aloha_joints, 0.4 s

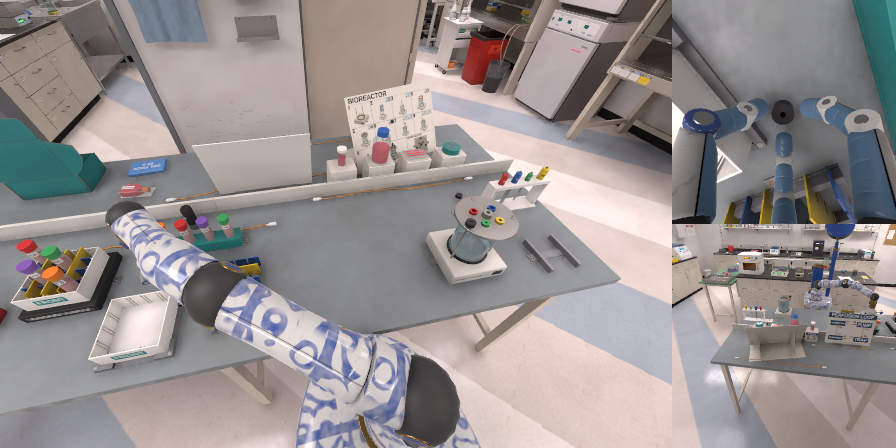R joints -60 69 -35 39 36 73 98, 496 508 34, 5 9 -99, 50 -86 -5, 35, tips 0 -26 147, 22 13 146, -22 13 146. Torso joints 528. Base. Head -12 48. Camera 17 135 690, 66 -14 -74, -21 -98 0
[-1.044, 1.209, -0.617, 0.674, 0.625, 1.277, 1.707, 0.25, 0.000, -0.026, 0.147, 0.022, 0.013, 0.146, -0.022, 0.013, 0.146, 0.528, 0.000, 0.000, 0.000, -0.209, 0.837]

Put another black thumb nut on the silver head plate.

[-1.051, 1.219, -0.610, 0.704, 0.627, 1.239, 1.697, 0.25, 0.000, -0.026, 0.147, 0.022, 0.013, 0.146, -0.022, 0.013, 0.146, 0.528, 0.000, 0.000, 0.000, -0.208, 0.837]
